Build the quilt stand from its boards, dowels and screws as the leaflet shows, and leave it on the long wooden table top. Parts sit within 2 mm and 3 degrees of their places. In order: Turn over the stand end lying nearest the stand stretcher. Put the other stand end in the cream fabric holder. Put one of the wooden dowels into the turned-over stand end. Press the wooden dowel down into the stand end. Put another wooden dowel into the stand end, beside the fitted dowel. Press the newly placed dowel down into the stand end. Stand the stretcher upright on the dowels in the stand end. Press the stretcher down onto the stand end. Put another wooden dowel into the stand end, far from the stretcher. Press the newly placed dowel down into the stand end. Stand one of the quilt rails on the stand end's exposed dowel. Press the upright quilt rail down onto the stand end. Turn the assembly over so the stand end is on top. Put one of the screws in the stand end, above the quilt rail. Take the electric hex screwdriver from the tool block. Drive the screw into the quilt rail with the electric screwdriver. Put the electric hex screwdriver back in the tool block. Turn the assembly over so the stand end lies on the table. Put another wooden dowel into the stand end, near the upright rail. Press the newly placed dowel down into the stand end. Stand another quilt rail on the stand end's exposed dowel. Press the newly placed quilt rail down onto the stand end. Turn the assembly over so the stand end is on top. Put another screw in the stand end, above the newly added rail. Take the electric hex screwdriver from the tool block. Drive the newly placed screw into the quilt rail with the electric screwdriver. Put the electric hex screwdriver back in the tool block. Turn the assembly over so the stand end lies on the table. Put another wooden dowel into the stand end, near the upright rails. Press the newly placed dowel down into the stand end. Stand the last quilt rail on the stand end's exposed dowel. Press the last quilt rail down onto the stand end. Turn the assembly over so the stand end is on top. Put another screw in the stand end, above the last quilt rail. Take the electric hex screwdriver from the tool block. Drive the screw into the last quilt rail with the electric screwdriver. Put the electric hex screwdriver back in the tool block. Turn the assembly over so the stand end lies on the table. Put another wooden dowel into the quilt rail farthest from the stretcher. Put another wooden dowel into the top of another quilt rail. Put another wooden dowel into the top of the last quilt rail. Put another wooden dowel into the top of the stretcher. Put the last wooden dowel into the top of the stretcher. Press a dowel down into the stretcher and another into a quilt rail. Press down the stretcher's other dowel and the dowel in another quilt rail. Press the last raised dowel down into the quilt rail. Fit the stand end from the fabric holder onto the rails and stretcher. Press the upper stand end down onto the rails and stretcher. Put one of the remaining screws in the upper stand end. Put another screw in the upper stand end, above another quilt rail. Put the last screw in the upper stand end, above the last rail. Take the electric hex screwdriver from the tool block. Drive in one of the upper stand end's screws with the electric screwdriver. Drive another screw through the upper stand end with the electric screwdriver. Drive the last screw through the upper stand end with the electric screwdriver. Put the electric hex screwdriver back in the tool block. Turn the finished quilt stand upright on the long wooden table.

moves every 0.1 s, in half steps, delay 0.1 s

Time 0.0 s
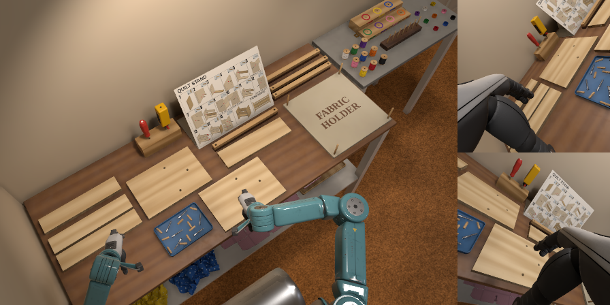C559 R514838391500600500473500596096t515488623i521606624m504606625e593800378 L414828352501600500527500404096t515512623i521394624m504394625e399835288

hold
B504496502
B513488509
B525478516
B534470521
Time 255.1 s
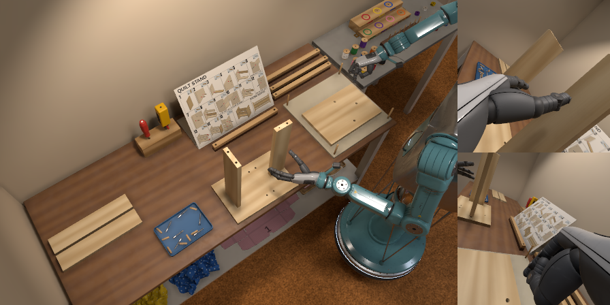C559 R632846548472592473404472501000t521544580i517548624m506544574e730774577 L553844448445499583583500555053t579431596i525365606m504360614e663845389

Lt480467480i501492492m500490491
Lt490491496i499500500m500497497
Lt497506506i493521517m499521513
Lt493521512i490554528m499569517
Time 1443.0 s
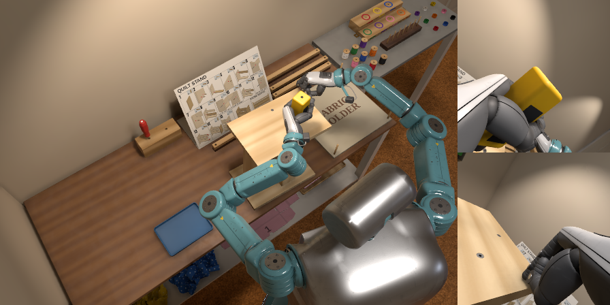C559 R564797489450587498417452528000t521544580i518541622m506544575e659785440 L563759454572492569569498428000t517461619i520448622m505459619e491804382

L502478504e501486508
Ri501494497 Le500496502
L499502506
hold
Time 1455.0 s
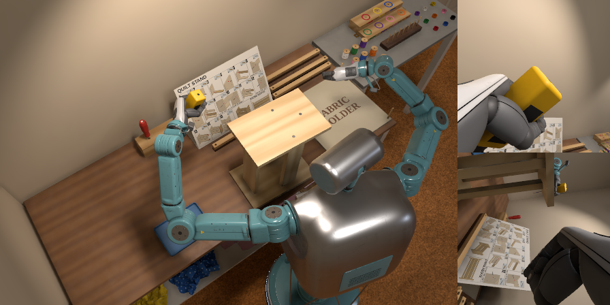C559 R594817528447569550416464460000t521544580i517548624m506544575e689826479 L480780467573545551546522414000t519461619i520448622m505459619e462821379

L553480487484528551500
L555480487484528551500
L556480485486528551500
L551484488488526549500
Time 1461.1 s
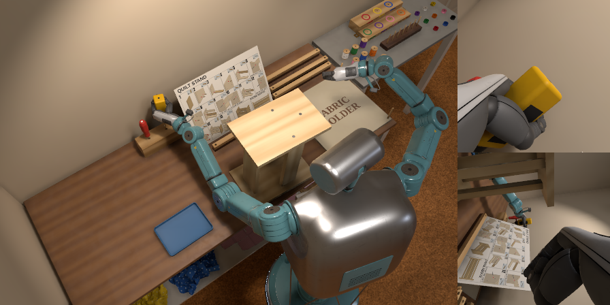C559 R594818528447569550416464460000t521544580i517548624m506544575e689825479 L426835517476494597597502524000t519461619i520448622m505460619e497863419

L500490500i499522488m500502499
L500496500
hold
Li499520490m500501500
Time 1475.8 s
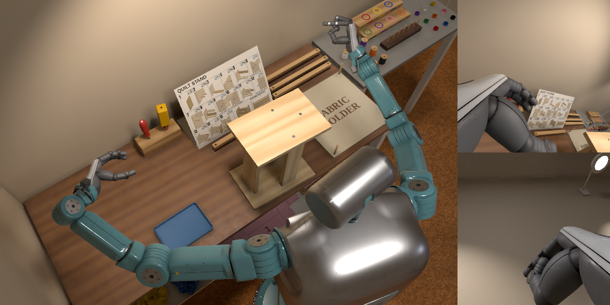C559 R581759532407492536527420553000t521544580i517548624m506544575e649805444 L421769396585529544550480416064t515493624i521414625m504414625e447789329

L505500506498500500500
hold
hold
L500498500
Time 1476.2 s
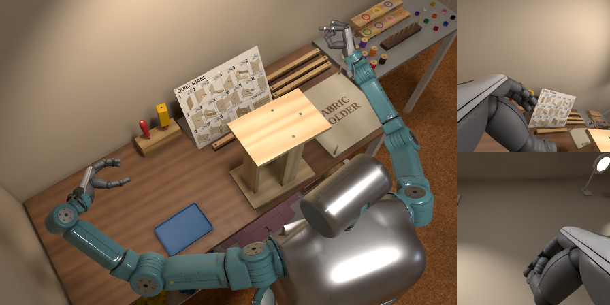C559 R581760533407492536528420554000t521544580i517548624m506544575e647805442 L421769397585530543550479416064t515493624i521414625m504414625e446789326

hold
hold
hold
L502500502
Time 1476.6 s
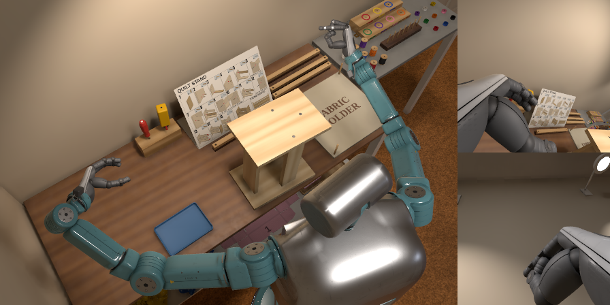C559 R581759532407492536527420553000t521544580i517548624m506544575e647805442 L421768396585530543550479416064t515493624i521414625m504414625e446788327

hold
hold
hold
Rt500500502i500503501
Rt499498518i499517504m500501510
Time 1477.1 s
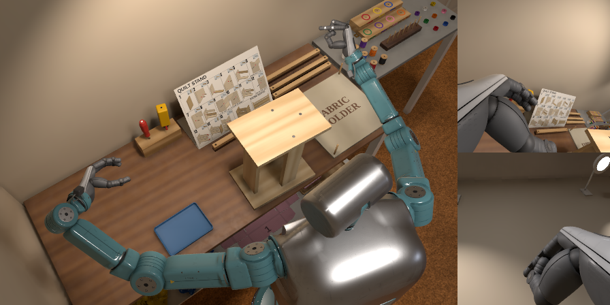C559 R581759532407492536527420553000t521544581i517548625m506544575e647805442 L421769396585530543550479416064t515493624i521414625m504414625e446788326

Rt497481538i500538504m499510532
Rt495458540i502548500m498539547
Rt496448524i504535498m499559538
Rt497461506i504518497m499551517
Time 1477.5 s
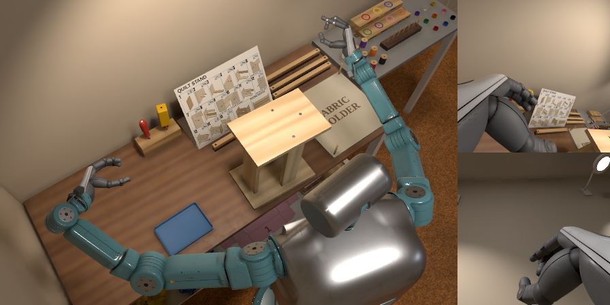C559 R581759532407492536527420553063t516508625i519595627m504578623e647804442 L421769396585530543550479416064t515493624i521414625m504414625e446788326

Rt499482499i503511497m500528502
Rt500493498m500510499
hold
hold
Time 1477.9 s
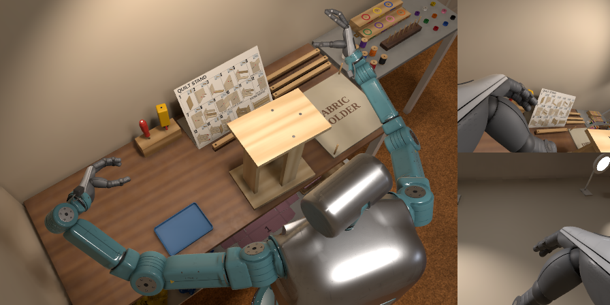C559 R581759532407492536527420553096t515488623i521605624m504606625e647804442 L421769396585530543550479416064t515493624i521414625m504414625e446788326

hold
R504504504498502500500
R507510509496504502500
R511516513494508501500e504504498
R514522519490510501500e508502497
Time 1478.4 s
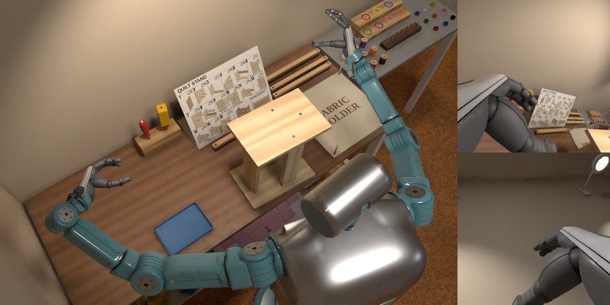C559 R582760533408492538529421554096t515488623i521606624m504606625e648805442 L421769396585530543550479416064t515493624i521414625m504414625e446788326

R518530524486512501500e508504497
R520542526484512501500e508508495
R518552526480512498500e510510495
R518562528476512494500e513510493
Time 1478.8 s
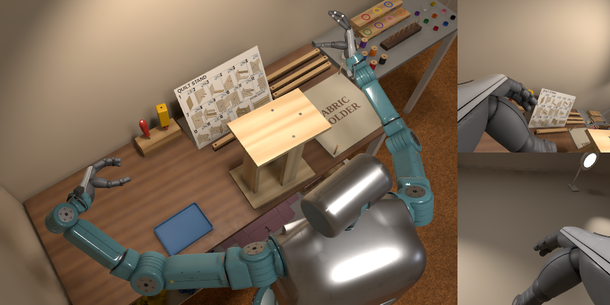C559 R586769539412497547535428561096t515488623i521606624m504606625e650806441 L421769396585530543550479416064t515493624i521414625m504414625e446788326

R516570525473512492500e513510493
R514584521469508491500e513510491
R511596515465504489500
R507608509461498487500
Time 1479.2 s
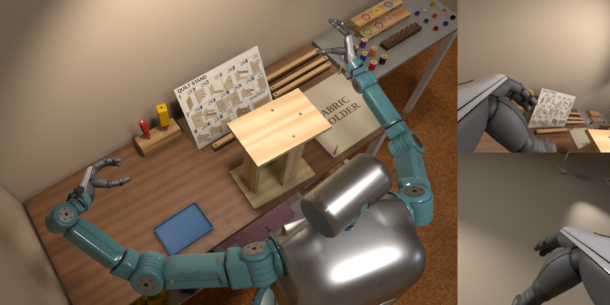C559 R589784544415511551535439571096t515488623i521606624m504606625e652809439 L421768396585530543550479416064t515493624i521414625m504414625e446788326

R500620498455492486500e513514491
R495626486451486488500e507520489
R483630464449474492500e503524486
R482620448450468496500e505518486
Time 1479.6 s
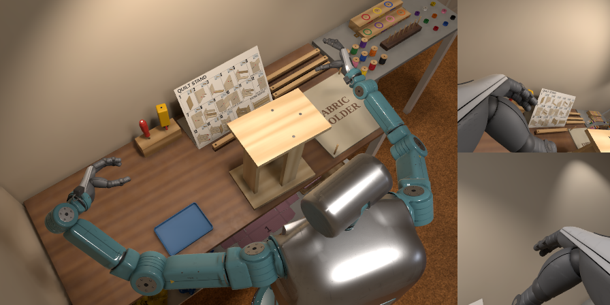C559 R589811542413534537524463590096t515488623i521606624m504606625e654812437 L421769396585530543550479416064t515493624i521414625m504414625e446789327

R478604434454464502500e505518486
R478580426459462507500e505516488
R478556424467460511500e505516488
R482536426475462514500e503514490
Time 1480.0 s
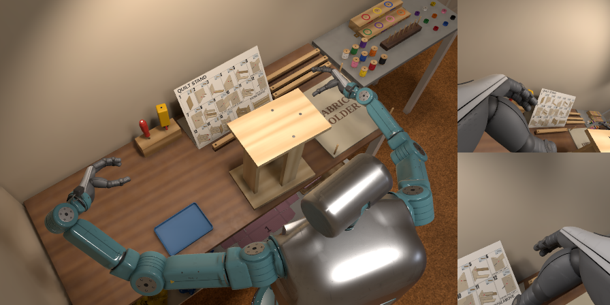C559 R584831526408538501499493600096t515488623i521606624m504606625e655816434 L421768396585530543550479416064t515493624i521414625m504414625e446788326

R488522435483466517500e503512490
R492510447489472517500e501508492
R495504459491480513500
R496500472495486510500
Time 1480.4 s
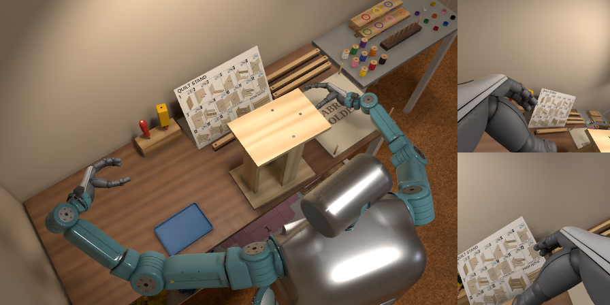C559 R581835512406526476476504597096t515488623i521606624m504606625e656818432 L421768396585530543550479416064t515493624i521414625m504414625e446788326

R499498484497492506500
hold
hold
R500500500
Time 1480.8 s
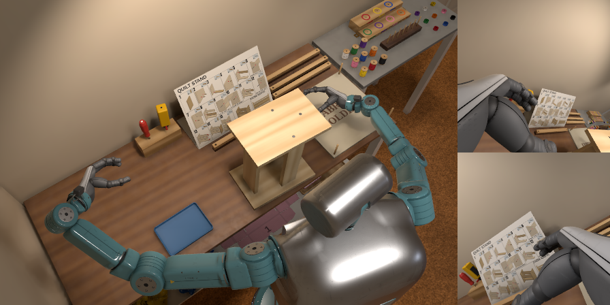C559 R581834509407522471472504596096t515488623i521606624m504606625e656819432 L421769396585530543550479416064t515493624i521414625m504414625e446788326

hold
R500502496500498502500t500507502i500497501m500496500
R505510486499496506500t500512502i500491501m500491500
R512518475497492510500t500514501i500489501m500488500
R517528461495486514500i500488500m500488500
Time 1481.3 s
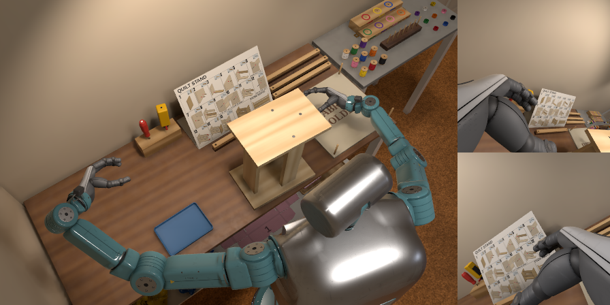C559 R582836507407520469470504595089t516496624i521599626m504600625e656821430 L421769396585530543550479416064t515493624i521414625m504414625e446788326

R522536450494482520500i500489500m500488500
R525542440494480524500i500489500m500488500
R524544436494478524500t499487498i500489500m500488500
R511540437494480522500i500489500m500489500
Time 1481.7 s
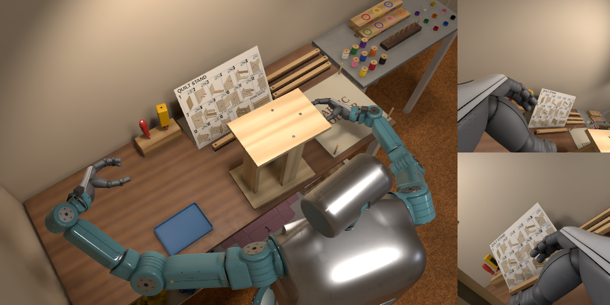C559 R587843496410505457457503590066t516504625i521584626m504585625e655827426 L421769396585530543550479416064t515493624i521414625m504414625e446788326

R497532442496484518500t500514500i500495500m500499500
R478518450497490510500t500502500m500499500e502520480
R465504463498494504500t500505499i500498500m500497500e508516481
R466500475t500503499
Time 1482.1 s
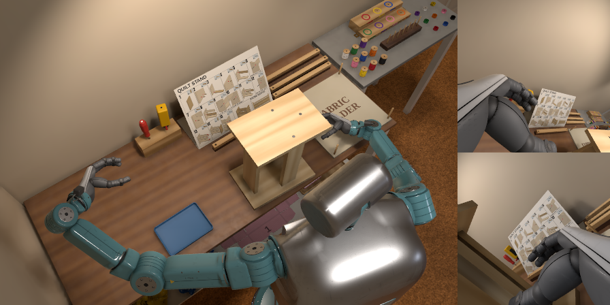C559 R584847483415495448448500585061t515501625i521577626m504578625e654831422 L421768396585530543550479416064t515493624i521414625m504414625e446788326

R475500484t500507499
Rt500510500
Rt500511500
R500500500t501510500i500493499m500497500
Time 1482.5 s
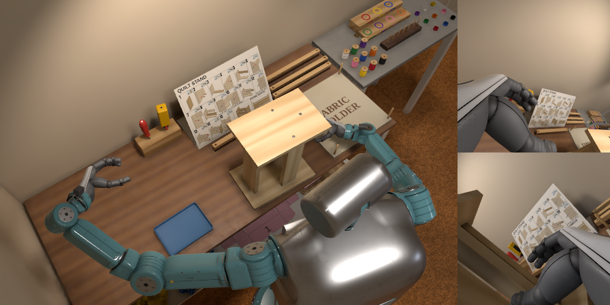C559 R581847481415494448448500585048t515512625i521575626m504575625e654832420 L421768396585530543550479416064t515493624i521414625m504414625e446788326

Rt502525495i499483496m500491498
Rt500502500i500502500m500501500
R489500493t499497500
R469500483
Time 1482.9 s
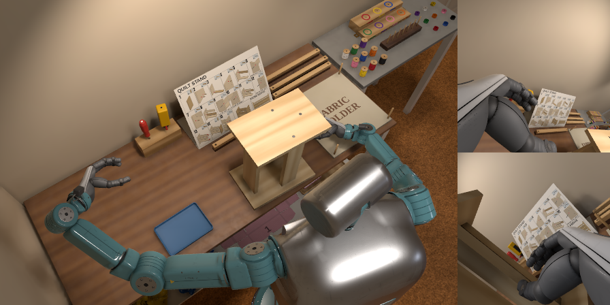C559 R581847481415495448448500585030t516525624i521569625m504572625e654833420 L421768396585530543550479416064t515493624i521414625m504414625e446788326

R454498474i500503500
R448498469
R450498470
R456498474
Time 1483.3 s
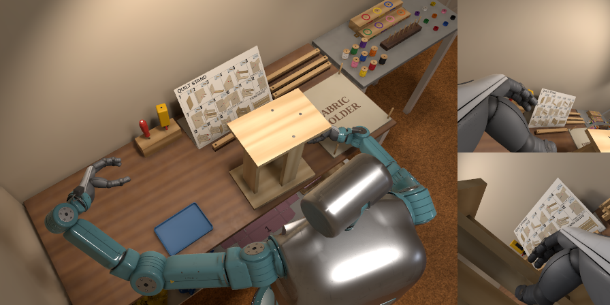C559 R570847475415495448448500585041t515519624i521575625m504575625e653836416 L421769396585530543550479416064t515493624i521414625m504414625e446788326

R467498481
R477500486502500500500
R487500491
hold
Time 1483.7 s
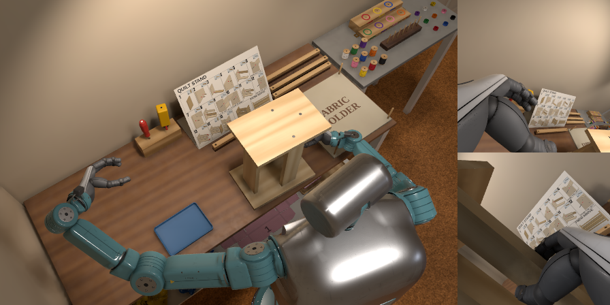C559 R565847472415495448448500585041t515519624i521575625m504575625e652838415 L421769396585530543550479416064t515493624i521414625m504414625e446788326

hold
Rt500501500
Rt500505500i500496500m500495500
hold
Rt500504500i500496500m500495500
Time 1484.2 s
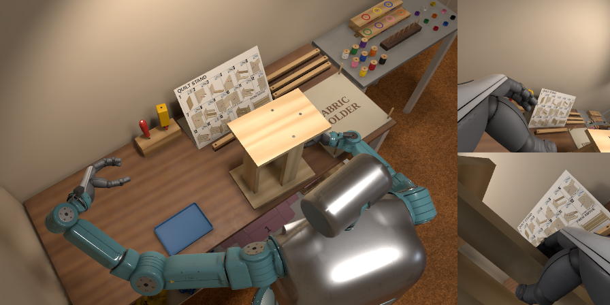C559 R565847471415495448448500585033t515523624i521572625m504571625e652838414 L421769396585530543550479416064t515493624i521414625m504414625e446788326

Rt500504500i500496500m500495500
Ri500496500m500495500
Rt500503500i500496500m500495500
Rt500503500i500496500m500495500
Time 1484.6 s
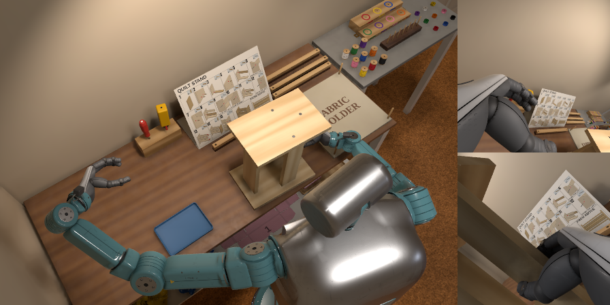C559 R565847471415495448448500585026t515526624i521567625m504566625e652838415 L421769396585530543550479416064t515493624i521414625m504414625e446788326

Rt500503500i500496500m500495500
Rt500504500i500496500m500495500
Rt500504500i500496500m500495500
Rt500504500i500496500m500499500
